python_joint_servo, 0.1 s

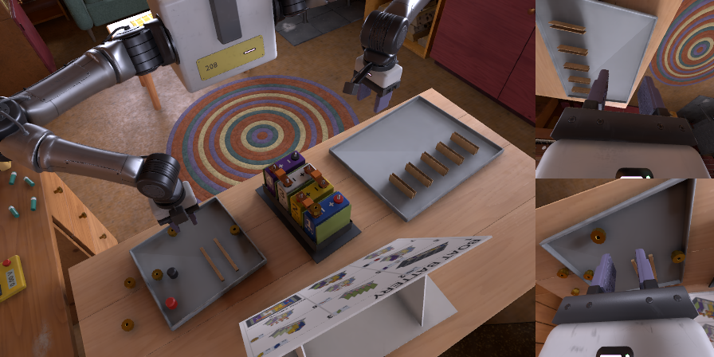R joints 110 63 -123 120 -90 72 58, 434 -320 77, 0 0 -100, 6 100 0, 33. L joints 111 48 -103 116 -76 87 -19, 457 206 208, 0 0 -100, -100 -9 0, 47. Torso joints 479. Base. Camera 954 -295 799, -57 23 -79, 48 87 -10
right.servo_j([1.927, 1.096, -2.153, 2.098, -1.563, 1.258, 1.013])
right.gripper.move(0.033)
left.servo_j([1.946, 0.837, -1.792, 2.024, -1.320, 1.515, -0.326])
left.gripper.move(0.047)
torso.move(0.479)
base.move(0.000, 0.000, 0.000)

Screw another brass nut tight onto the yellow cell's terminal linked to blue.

right.servo_j([1.901, 1.200, -2.160, 2.131, -1.621, 1.269, 0.813])
left.servo_j([1.948, 0.837, -1.792, 2.023, -1.319, 1.517, -0.327])
torso.move(0.478)
